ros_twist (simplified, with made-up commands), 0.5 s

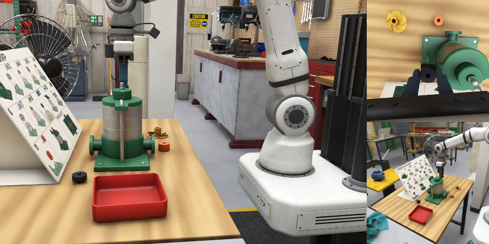R 533 -72 176, -1 -1 -100, -12 99 -1, 30. Camera 516 869 319, -16 -96 -25, -99 15 3

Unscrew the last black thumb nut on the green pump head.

twist: {linear: {x: 0.001, y: 0.000, z: -0.001}, angular: {x: 0.00, y: 0.00, z: 1.42}}
gripper: {position: 0.000}
